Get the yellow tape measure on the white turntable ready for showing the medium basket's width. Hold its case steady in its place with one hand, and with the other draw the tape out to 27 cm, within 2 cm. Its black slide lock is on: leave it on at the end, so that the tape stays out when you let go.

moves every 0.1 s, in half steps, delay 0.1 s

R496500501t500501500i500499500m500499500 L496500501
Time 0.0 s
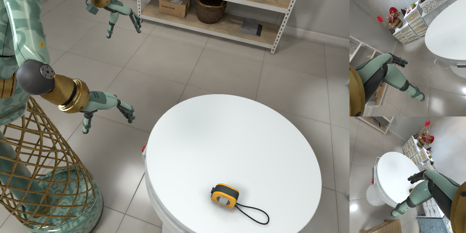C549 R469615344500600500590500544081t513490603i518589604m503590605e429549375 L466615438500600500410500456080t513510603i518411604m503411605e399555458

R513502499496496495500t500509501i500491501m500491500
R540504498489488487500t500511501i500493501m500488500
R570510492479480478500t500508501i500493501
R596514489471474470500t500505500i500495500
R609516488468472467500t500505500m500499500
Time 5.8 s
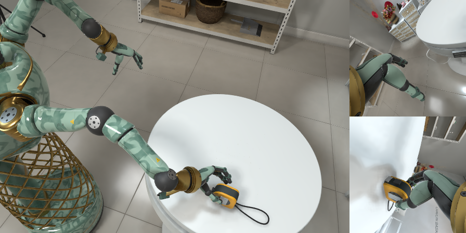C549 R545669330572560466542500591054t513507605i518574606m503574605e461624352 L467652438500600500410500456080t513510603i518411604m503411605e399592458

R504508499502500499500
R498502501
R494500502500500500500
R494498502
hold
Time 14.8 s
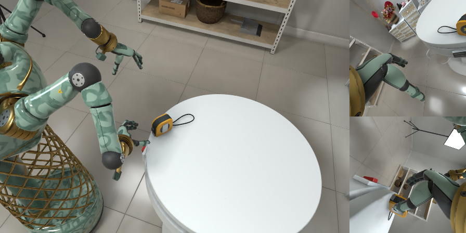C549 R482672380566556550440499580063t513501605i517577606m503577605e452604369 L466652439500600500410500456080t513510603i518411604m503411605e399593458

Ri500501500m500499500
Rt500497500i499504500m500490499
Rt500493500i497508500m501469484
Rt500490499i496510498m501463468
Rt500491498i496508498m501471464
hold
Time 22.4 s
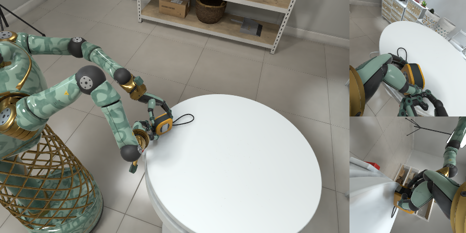C549 R493676387566556550440500580011t515523590i514556592m505537562e454608372 L500671394533546418425460447062t514499605i519427606m504421605e422639450

Ri501495500
Ri500495500
Ri500499500
Rt499501499i500496498
Rt500508495i502491494m500500498
Rt501514492i503485490m500500497
Rt501509495i502489494
Rt500505498i501494497m500500497
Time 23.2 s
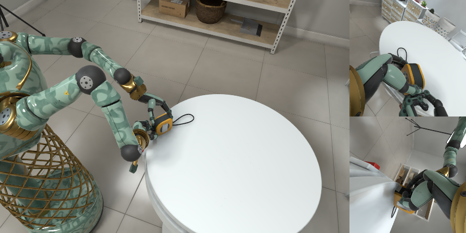C549 R493676388566556550440500580003t515527590i515550591m506537561e454608372 L500671394533546418425460447062t514499605i519427606m504421605e422639450

Rm500500497
Rt500505498
R498498501t500507497i501492496m500500497
R498496501
R498492501
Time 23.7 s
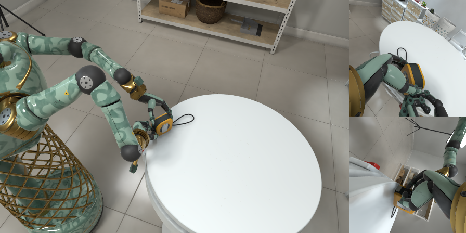C549 R493675388566556550440500580004t515527590i515550591m506537556e454608372 L500671394533546418425460447062t514499605i519427606m504421605e422639450

R498488501t501507497m500500498
R498488501t501509496i502490495
R498490501t501507497i502492496m500501498
R498494501
Rt500508497i501491496
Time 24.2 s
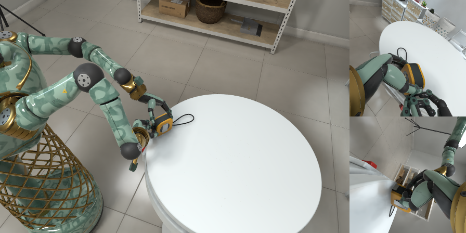C549 R493673388566556550440500580004t515527590i515549591m506537554e453607373 L500671394533546418425460447062t515498605i519427606m504422605e422639450

Rt500510495i501490494
Rt501512494i502488493
Rt501513493
Rt500507497i501494497
R498500501t500499500i500501500
R497502499t500498500i500502500
R496506495500498500500t500496500i500503500
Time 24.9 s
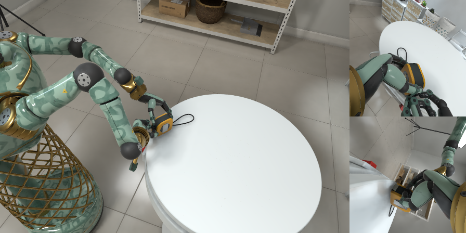C549 R493673388566556550440500580004t515527590i515549592m506538553e453606373 L500671394533546417425460448062t516498605i519427606m504422605e422639450

R496514495t500496501i500504500 L494506500502500499500
R496522495500498500500t499497500i499506499m500499503
R495528498m500500505
R496528501i499503500m500500505
R500522504m500500505
